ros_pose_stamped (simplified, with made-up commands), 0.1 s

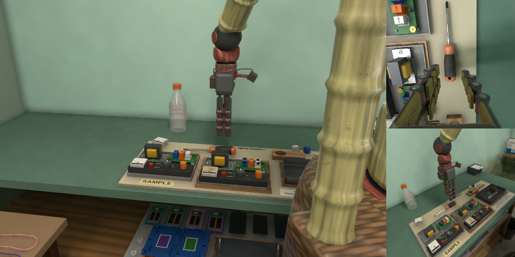R 670 91 983, -1 0 -100, 92 -40 -1, 38. Base. Camera -277 392 1375, 91 -19 -37, -21 -98 -1
pose: {position: {x: 0.6702, y: 0.0911, z: 0.9826}, orientation: {x: -0.836, y: -0.549, z: 0.005, w: 0.002}}
gripper: {position: 0.0381}
base: {forward: 0.0000, left: 0.0000, turn_left: 0.000}

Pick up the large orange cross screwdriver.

pose: {position: {x: 0.6697, y: 0.0910, z: 0.9767}, orientation: {x: -0.835, y: -0.550, z: 0.001, w: -0.001}}
base: {forward: 0.0001, left: 0.0001, turn_left: 0.000}
